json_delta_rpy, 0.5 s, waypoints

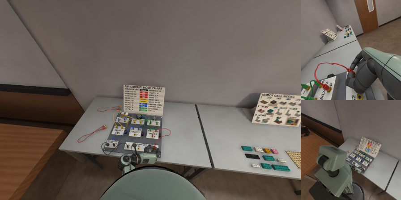R 439 -13 59, 80 -29 -53, -38 -92 -7, 0, tips 23 42 129, 25 68 131, 8 54 75, -13 52 67. Base. Head 3 44. Camera 112 4 889, 72 4 -70, 5 -100 0

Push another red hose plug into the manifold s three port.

{"arm": {"position": {"x": 0.1, "y": 0.5, "z": -1.2}, "rotation": {"roll": -0.5, "pitch": 0.5, "yaw": 0.5}, "thumb": {"thumb_x": 1.9, "thumb_y": 18.1, "thumb_z": -9.0}, "index": {"index_x": 3.8, "index_y": -19.1, "index_z": -13.0}, "middle": {"middle_x": 0.0, "middle_y": 0.5, "middle_z": -0.8}, "ring": {"ring_x": 0.0, "ring_y": 0.0, "ring_z": 0.2}}, "base": {"forward": 0.7, "left": 0.0, "turn_left": 0.0}}
